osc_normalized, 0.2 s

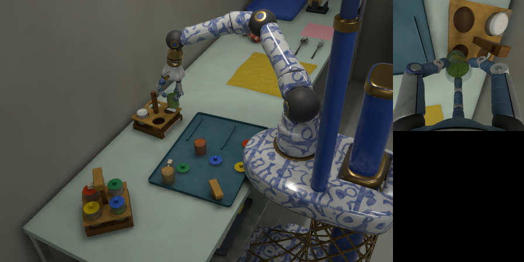R 620 -88 964, 15 6 -99, 89 -45 11, 43, tips 0 -30 145, 25 14 145, -26 14 145. Base. Camera -220 1063 1927, 42 -65 -63, -87 -49 -7

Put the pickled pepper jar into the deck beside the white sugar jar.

[0.266, -0.078, 0.022, -0.001, 0.008, 0.130, 0.60, 0.000, 0.000, 0.000, 0.000, 0.000, 0.000, 0.000, 0.000, 0.000, 0.000, 0.000, 0.000]
